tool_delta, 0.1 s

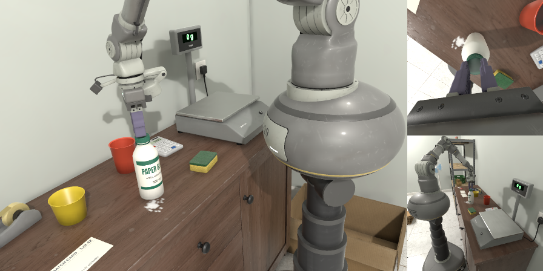R -204 316 812, 0 100 0, -32 0 95, 22. Camera 525, -3 39 92, 100 9 0

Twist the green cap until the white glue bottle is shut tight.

R499501506500500500500
